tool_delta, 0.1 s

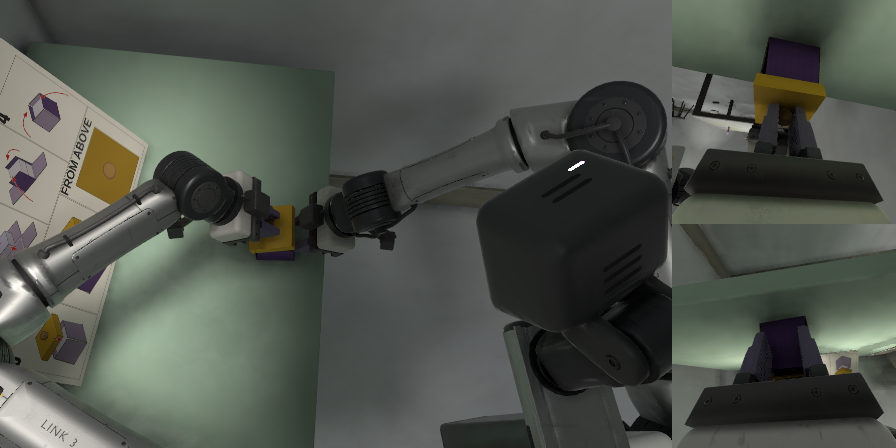R 40 914 311, -50 86 -1, 2 -1 -100, 35. L -24 861 310, 56 83 1, -1 0 100, 16. Base. Camera 1740, 9 94 34, 100 -10 0

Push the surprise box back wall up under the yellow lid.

R500500499 L495500507500518500496 B500500500
